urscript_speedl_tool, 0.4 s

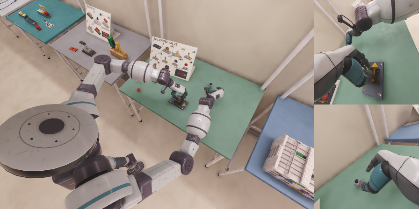R 374 1069 717, -1 58 82, 100 0 1, 28, tips 21 25 153, 22 91 155, 9 54 93. L 78 1063 645, -1 100 -1, -100 -1 9, 32, tips 21 -32 153, 34 -84 154, 9 -84 154. Base. Camera 1996, -8 87 48, 100 9 0

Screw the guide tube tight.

speedl(in_tool([0.000, 0.000, 0.000, 0.00, 0.00, 0.00]), a=5) # right
rq_move(196) # right
set_thumb([0.000, 0.000, 0.000]) # right
set_index([0.000, 0.000, 0.000]) # right
set_middle([0.000, 0.000, 0.000]) # right
speedl(in_tool([0.001, -0.001, -0.002, -0.01, 0.00, -1.50]), a=5) # left
rq_move(188) # left
set_thumb([0.000, -0.003, 0.000]) # left
set_index([0.000, 0.000, 0.000]) # left
set_middle([0.000, 0.003, 0.000]) # left
set_base([0.000, 0.000, 0.000])
